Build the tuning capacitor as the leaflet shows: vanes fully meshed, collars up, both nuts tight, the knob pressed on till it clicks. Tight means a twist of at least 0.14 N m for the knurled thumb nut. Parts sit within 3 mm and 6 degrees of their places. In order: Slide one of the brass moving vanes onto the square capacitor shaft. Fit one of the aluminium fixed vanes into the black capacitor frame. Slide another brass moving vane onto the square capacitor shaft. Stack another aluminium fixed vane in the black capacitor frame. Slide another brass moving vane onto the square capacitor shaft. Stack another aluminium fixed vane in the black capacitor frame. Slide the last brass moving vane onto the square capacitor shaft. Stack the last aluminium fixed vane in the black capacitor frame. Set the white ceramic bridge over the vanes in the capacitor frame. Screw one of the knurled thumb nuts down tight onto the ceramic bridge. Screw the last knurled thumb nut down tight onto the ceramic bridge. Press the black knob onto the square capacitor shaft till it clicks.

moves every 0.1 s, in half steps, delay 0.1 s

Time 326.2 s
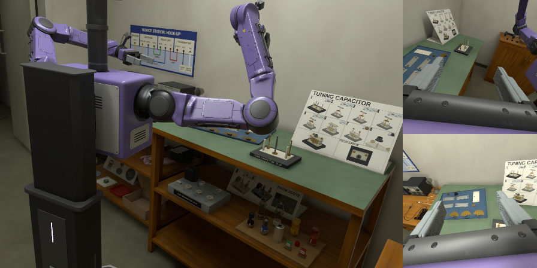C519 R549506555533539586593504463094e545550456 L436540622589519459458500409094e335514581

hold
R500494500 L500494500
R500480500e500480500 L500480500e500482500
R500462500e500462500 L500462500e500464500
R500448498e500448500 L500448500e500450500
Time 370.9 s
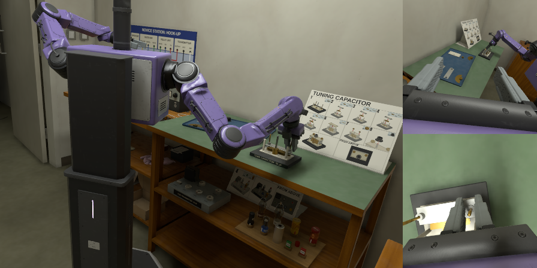C519 R604610556527591532577500436021e528582486 L423525662595519477476500403094e331499602

R498420502e526466493
R489404511500498500500e532458492
R462414532500496500500
R435440555500492500500
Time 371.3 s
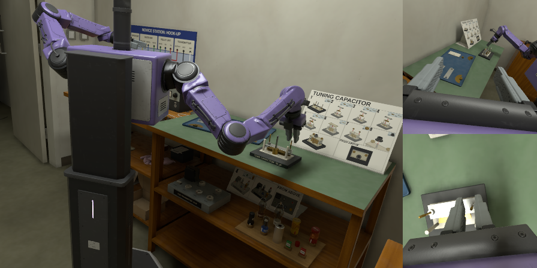C519 R604597557527591532577499436021e532577485 L423525662595519476476500403094e331499602

R416470574500490500500
R410492581500488500500
R408504583500488502500
R406508583502488502500
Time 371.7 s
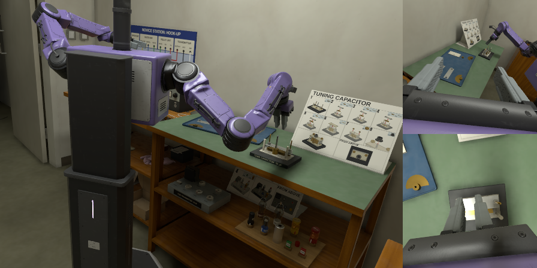C519 R590589569526591533580499440021e536575486 L423525662595519477476500403094e331499602

R406508583502488502500
R404508583502486500500e527492529
R406508583500486500500
R406510581500486500500
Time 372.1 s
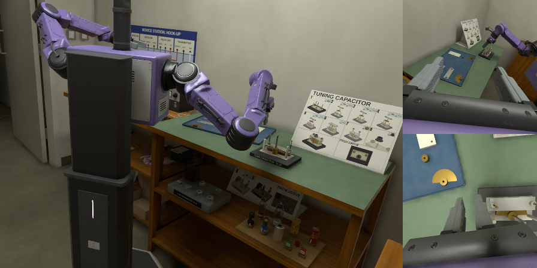C519 R573591584523591536585499447021e540575491 L423525662595519477476500403094e331499602

R406512581500488502500
R406512583502488502500e549464558
R406512583502488502500e559432561
R406512583502488500516e564402575
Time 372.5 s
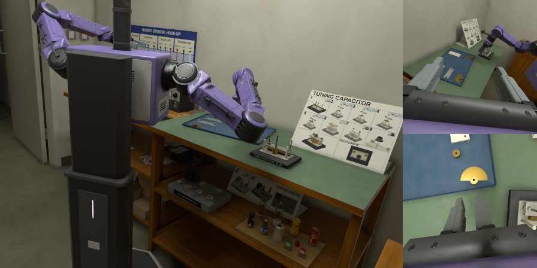C519 R555593600520591537589499454021e548570500 L423525662595519477476500403094e331499602

R406514583500488500500e564374587
R408514583502488500500e551358606
R406516583502486502500e532356623
R406516583502486502500e508368632
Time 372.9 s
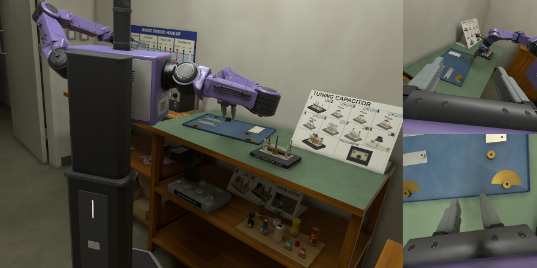C519 R538595615518591538592498460037e560548516 L423525662595519477476500403094e331499602

R404516583500486504500e489392639
R404516583502488502500
R404518583502488502500
R404520583502488502500
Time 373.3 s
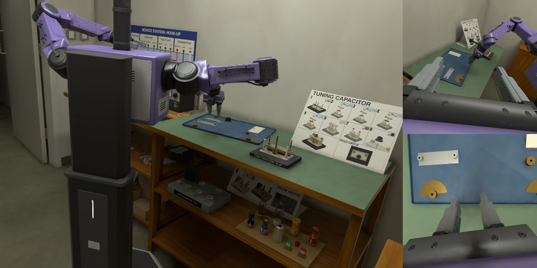C519 R521598630515591539595499468037e559526542 L423525662595519477476500403094e331499602

R410528579502488502500
R419536570502488502500
R444540549
R469536528
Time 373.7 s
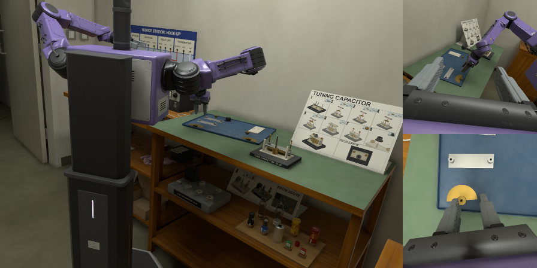C519 R505604644512591540597499474037e550521564 L422525662595519477476500403094e331499602

R489522511502498502500
hold
hold
R500500502
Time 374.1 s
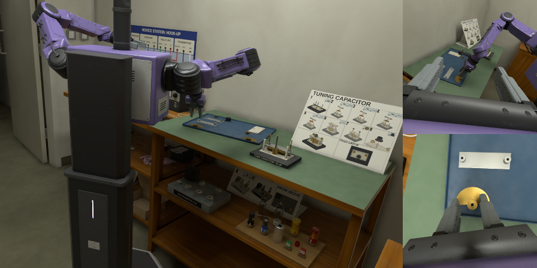C519 R501609648510591541597500476037e547523570 L423525662595519477476500403094e331499602

hold
R500504502
R502518500e494496506
R502534500e489496515
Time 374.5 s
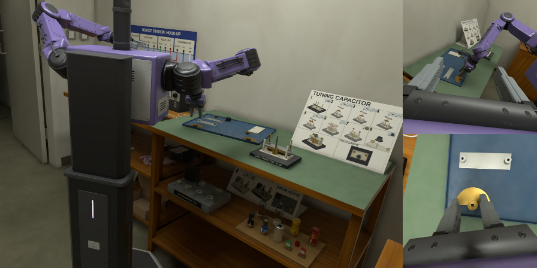C519 R500609648510590541597500476037e547523570 L423525662595519476476500403094e331499602

R502548500e483494521
R500552500e479494525
R500540500e485498519
R500524500e489496513
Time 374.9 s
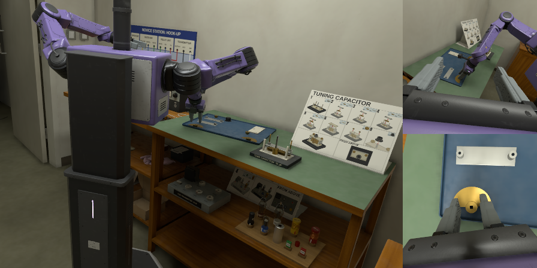C519 R501617648510590541597500476037e544523573 L423525662595519477476500403094e331499602

R500510500e494498506
Re498498502
hold
R500500500498498500463
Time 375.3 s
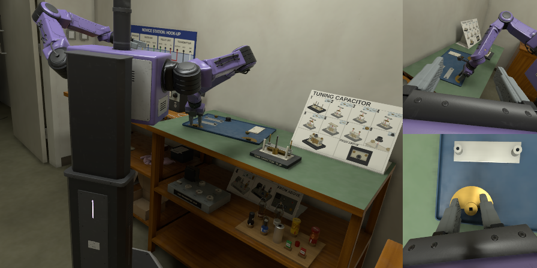C519 R501620648510590541597500476037e543522575 L423525662595519477476500403094e331499602

hold
hold
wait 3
R502478496
R508454492500502500500
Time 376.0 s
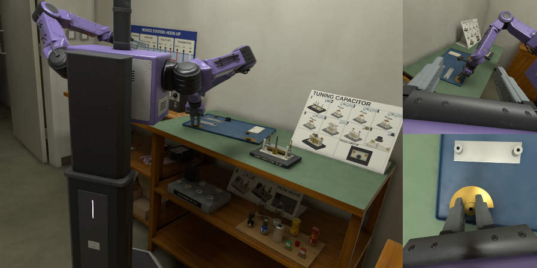C519 R501620648510591541597500477023e543522575 L423525662595519476476500403094e331499602

R527434473500504500500
R550428451500506500500e542468420
R569434433500508500500e559488391
R578444422500508500500e568526371
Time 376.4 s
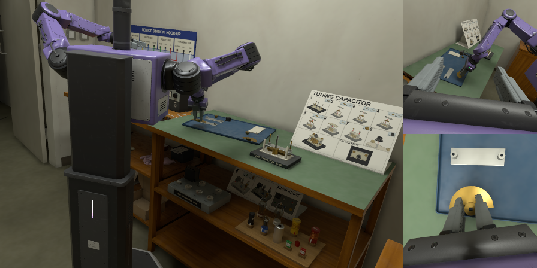C519 R505610644510591541597500475023e548518566 L422525662595519476476500403094e331499602

R582456416500510500500e569568354
R584460414500510500500e556594345
R586464414498510500500e536608346
R588466414498510500500
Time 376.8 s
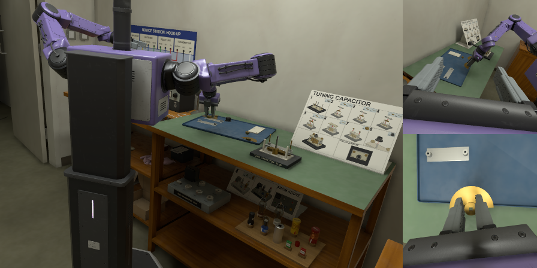C519 R520600629512590541595501470023e560527540 L423525662595519476476500403094e331499602

R588470412498510498500
R588472412498510498500
R588474412498510498500
R590478411498512500500
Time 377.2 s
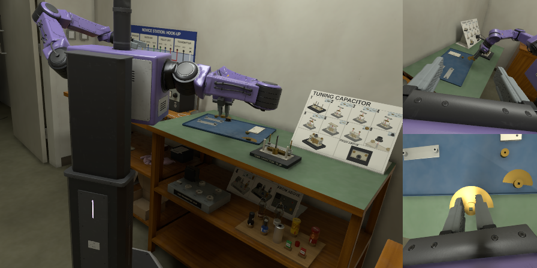C519 R536594613514591540594501465023e559550513 L423525662595519476476500403094e331499602

R590482409498512500500
R592484409498512498500
R592486407498510498500e436548429
R592488407498510498500e437546441
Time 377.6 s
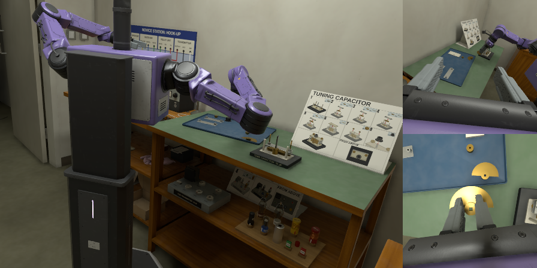C519 R552590596516591539591501459023e548564495 L423525662595519476476500403094e331499602

R594490409500510498500e440546457
R592494409500510498500e446534463
R592498409498512500500e454524468
R592500407498512500500e461522478
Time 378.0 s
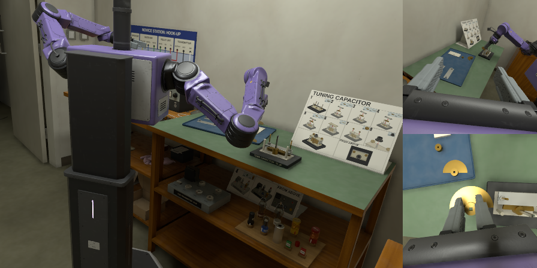C519 R568588580519590538588501453023e536572485 L423525662595519476476500403094e331499602

R588506412498510500500e467520484
R582512418500510498500e473514487
R561520439
R538522462
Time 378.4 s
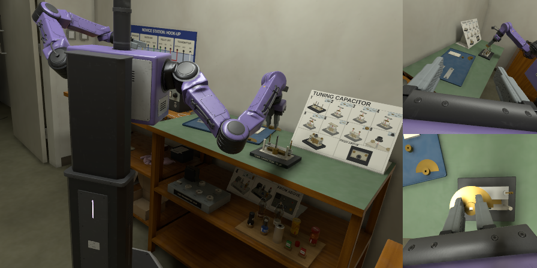C519 R584589563521591536585501448023e530576482 L423525662595519476476500403094e331499602

R517518481498502500500
hold
hold
hold
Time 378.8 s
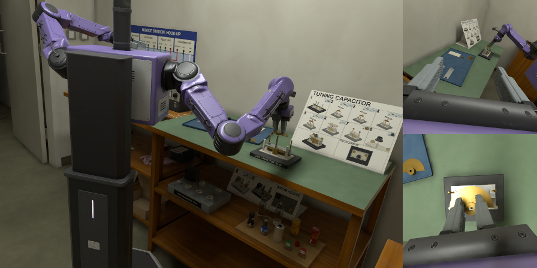C519 R589592558522591536584501446023e528577481 L423525662595519477476500403094e331499602

hold
R500500500500494498500
R500502502500488498500
R500508502500488498500
R500510500
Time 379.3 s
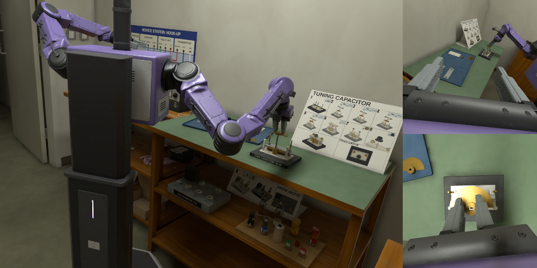C519 R589592558522591536586500449023e528577480 L423525662595519476476500403094e331499602

R500512500
R500512500
R500512500
hold
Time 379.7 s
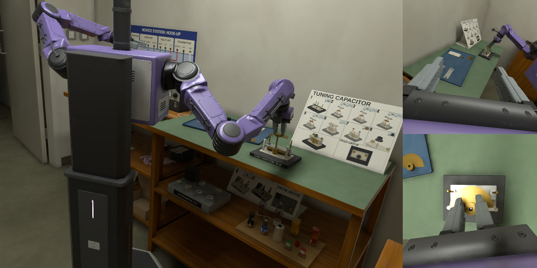C519 R589594558521591537588499452023e527577480 L423525662595519476476500403094e331499602

hold
hold
R500516500500504500500
R500534500500506500500
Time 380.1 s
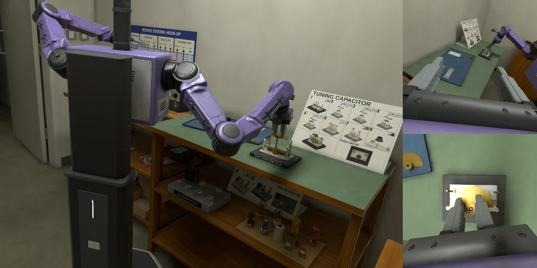C519 R589596558521591536587499451023e526578480 L423525662595519476476500403094e331499602

R500552500500506500500
R500558500
R500550500
R500534500500500500510
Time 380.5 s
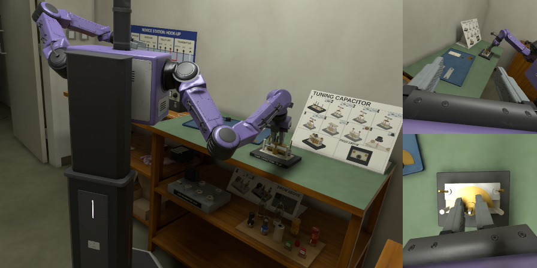C519 R589605558522591536586499449023e523581481 L423525662595519477476500403094e331499602

R500516500500500500508
hold
hold
hold
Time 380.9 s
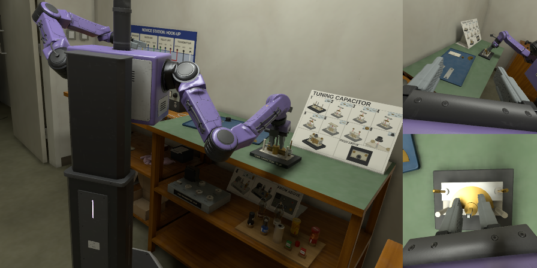C519 R589608558522591536586500449031e522583481 L423525662595519477476500403094e331499602

hold
R500476500
R500452500e520476493
R500420500
R496400504
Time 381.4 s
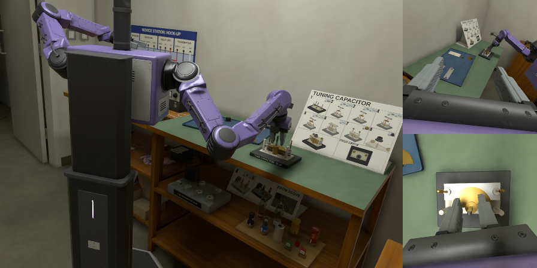C519 R589603558522591536586499449031e523582481 L423525662595519476476500403094e331499602

R481396519
R462404538
R447420555
R441436561
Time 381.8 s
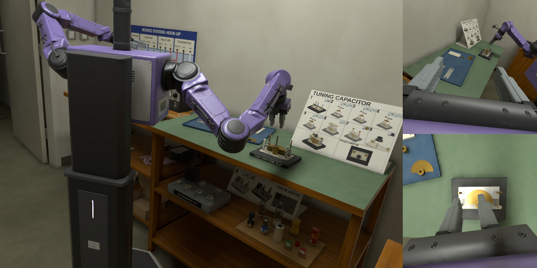C519 R585584563522591536586499449031e531575481 L423525662595519476476500403094e331499602

R449454553
R464470536
R481484519500500500500
hold
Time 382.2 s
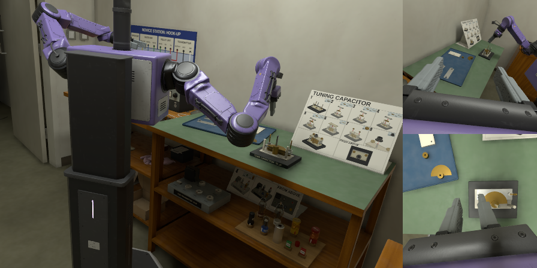C519 R576576572522591535586499449031e538570485 L423525662595519477476500403094e331499602

hold
hold
hold
B500500497
B500500491
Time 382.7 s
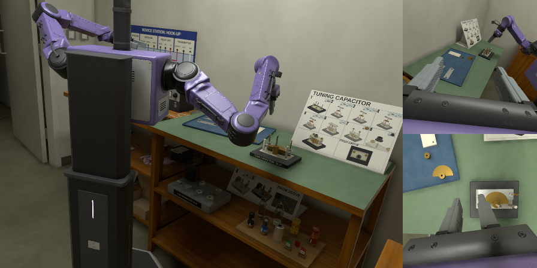C519 R576576572522591535586499449031e539570486 L423525662595519476476500403094e331499602

B500500484
B500500477
R502500498 B500500470
L502500500 B500500464
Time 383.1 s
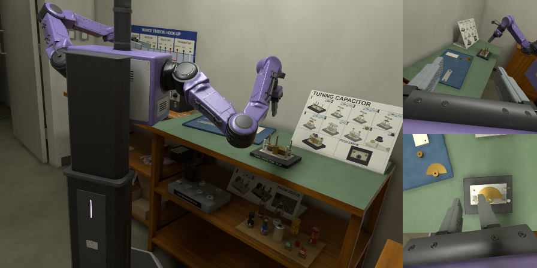C519 R578576564524591534583499444031e537570481 L430525662594519471471500404094e334499606

B500500459
R500500498 L502500500 B500500454
B500500448
L502498498 B500500442
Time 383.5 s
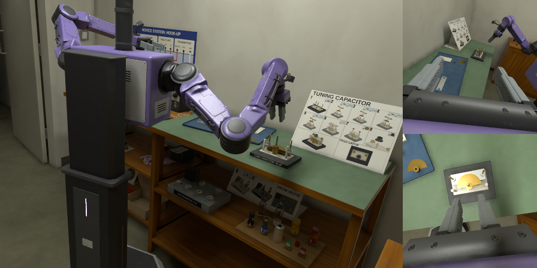C519 R582576544528591531575499434031e531570468 L447525660590519460459500409094e345499616

L502498498 B500500438
B500500434
R500500498 B499500430
B499500425
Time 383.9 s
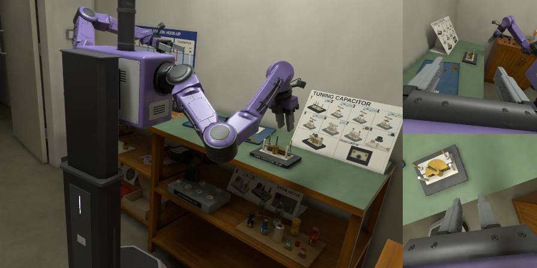C519 R583576514534591525561499421031e518570450 L473525653580519443442500418094e363499630

L500500498 B500500422
B500500420
B500500418
B500500416
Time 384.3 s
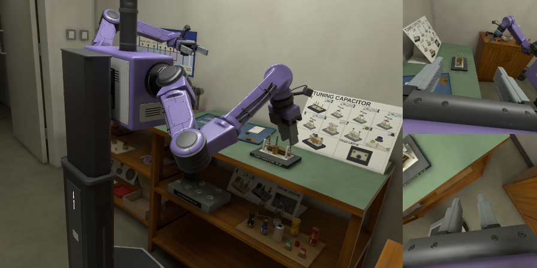C519 R575576477539591517541499409031e498570430 L501525638565519426425500434094e388499641

R498500498 B500500414
B499500414
B499500414
B500500414
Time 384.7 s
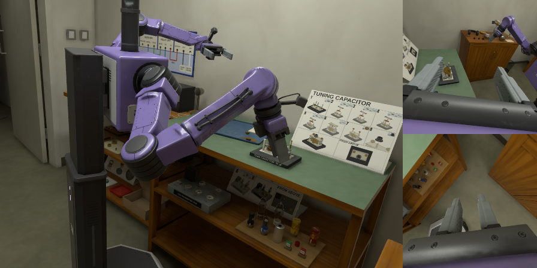C519 R558576440541591506517499401031e472570415 L527525615544519412411500455094e418499647

B500500414
B500500416
B500500418
B500500421
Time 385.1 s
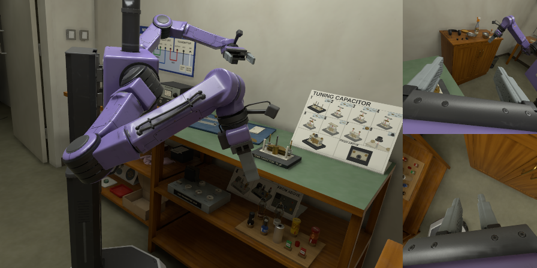C519 R532576410542591496491499400031e442570407 L547525587520519404402500479094e449499644

B499500423
B499500427
B500499430
B500499435
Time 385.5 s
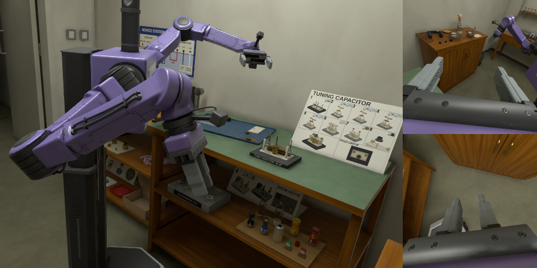C519 R503576388540591486469499405031e414570406 L557525558498519402400500502094e476499635

R502500502 B500499439
L500500502 B500499444
B500499449
B499499456
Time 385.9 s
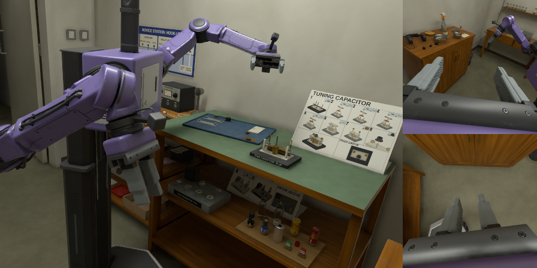C519 R478576377537591479453499412031e392570410 L561525533481519404402500520094e495499624

R502500500 L500500502 B499499461
B500499467
B500499473
L502500502 B500499480
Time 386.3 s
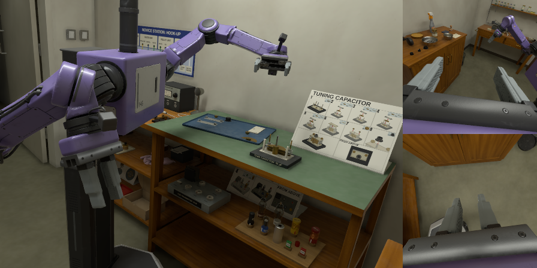C519 R461576372534591475443499418031e379570415 L561525518470519406405500530094e507499615

R502498502 B500499486
R502498502 L500500504 B500499492
hold
L500500502
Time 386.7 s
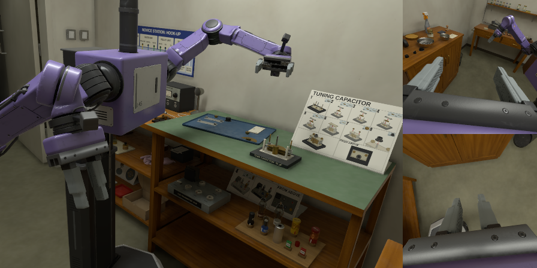C519 R456576370533591474440499420031e374570417 L561525514467519408406500534094e511499611

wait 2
B500500500
L502500500
L506500498496496502500
L514500495492490506500e505516512
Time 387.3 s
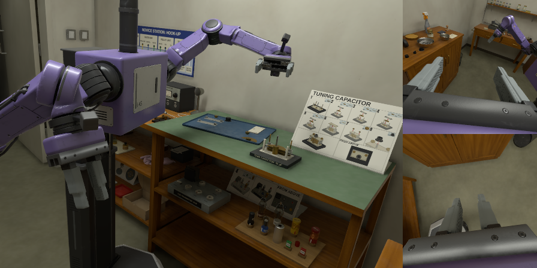C519 R456576370533591474440499420031e374570417 L561525514467519408406500534094e511499611

L522500495489484511500e507526520
L532502496485478513500e507534526
L542504498481472515500e508542532
L552506501479466519500e506550538
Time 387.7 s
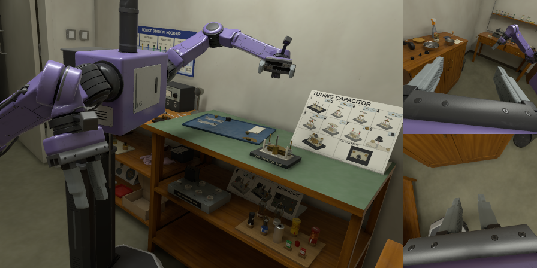C519 R456576370533591474440499420031e374570417 L564525513474511404403497525094e512503614

L565508511479460521500e504560544
L573514524479454525500e498564548
L582522542479446527500e491568553
L589534560481442531500e479570557
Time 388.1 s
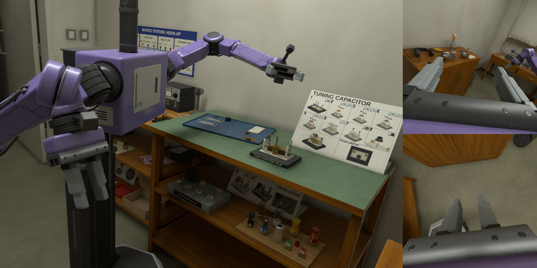C519 R456576370533591474440499420031e374570417 L576527514498496400401486502094e513513622

L594546581488436535500e471576560
L593560604492434536500e461578560
L586572626498430538500e449574561
L573588647502428542500e435568561
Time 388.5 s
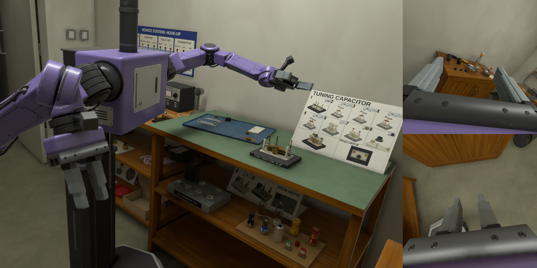C519 R456576370533591474440499420031e374570417 L593535528538491408413464467094e508527632

L556598667508428546500e427560558
L535608682512430547500
L510610696518432549500
Re502500500 L484610703521434551500e404532541
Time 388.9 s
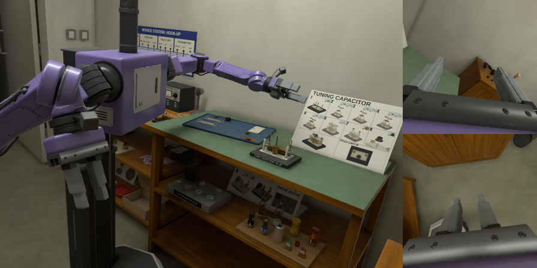C519 R456576371533591474440499420031e374570416 L604552558575510435449447433094e495539643

L454608703525436553500e402516537
L430600704527438553500e399500529
L408584697527442553500e399492523
L393566677527448551500e407486515
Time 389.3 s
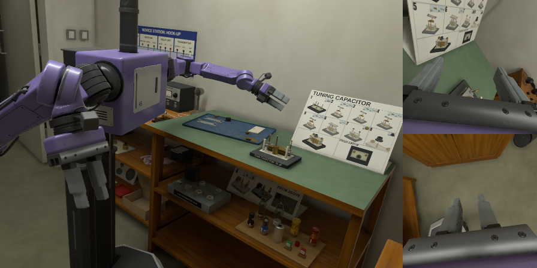C519 R456576371533591474440499420031e374570417 L598572595586544473499449414094e477543650

Re500500500 L382552660525452551500e414478506
L377538640524456547500e424472500
L376526622522460543500e432468495
L383512602520464539500e436468495
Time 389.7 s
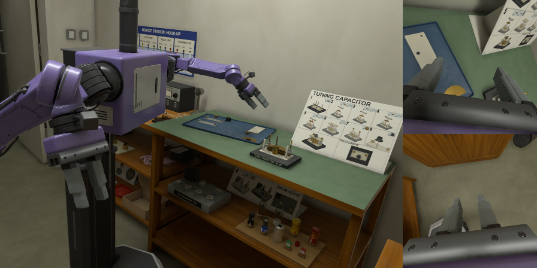C519 R456576371533591474440499420031e374570417 L577583626571570508540470413094e459539652

L392502583516468535500e448470493
L407498565513472529500e458468492
L422498548511478525500
L442494533509484520500
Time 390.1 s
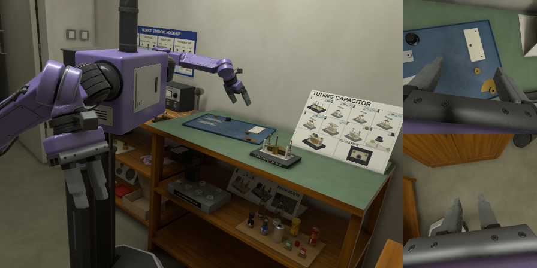C519 R456576371533591474440499420031e374570417 L556584643550582529562490422094e448534650

L461494522505488514500
L479498511
L492500504
hold
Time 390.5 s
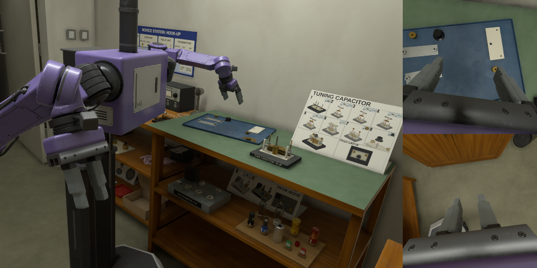C519 R456576370533591474440499420031e374570417 L547583648539585536568500427094e445531649

hold
hold
L490508506500494500500
L479520517500488500500
L463536530498480502500
